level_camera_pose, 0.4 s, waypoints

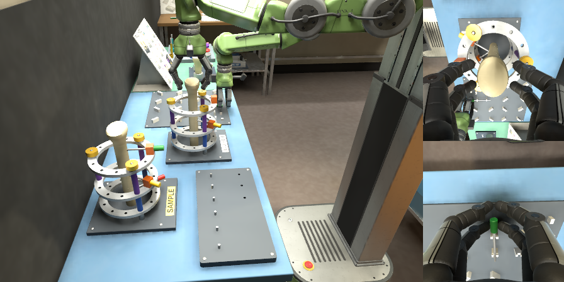R 50 552 1141, 0 100 0, 7 0 -100, 1, tips 18 -7 147, 18 10 146, -18 14 147, -18 -13 147. L -62 343 857, 0 100 0, -100 0 -4, 55, tips 18 36 146, 18 -36 147, -18 -35 147, -18 36 146. Base. Camera 564, 0 54 84, 100 0 0
R513638535500600500507500400001t500500500i500500500m500500500r500500500 L485586464500600500400500496055t500500500i500500500m500500500r500500500 B500500500

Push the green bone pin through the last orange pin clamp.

R513638535500600500507500400000t500507497i500492497m500492497r500509496 L484586464500600500400500496056
